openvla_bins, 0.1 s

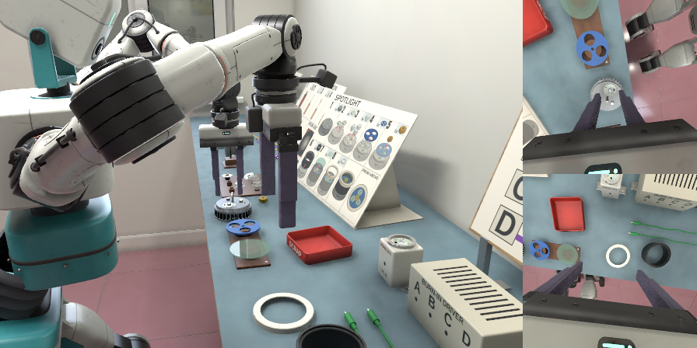R 25 46 736, 2 95 31, 19 30 -93, 128. L -82 39 1140, 2 95 31, -99 5 -9, 44. Base. Camera 1243, -2 -95 -31

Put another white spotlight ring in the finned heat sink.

128 128 128 128 128 128 255 130 120 146 134 143 133 93 128 128 128
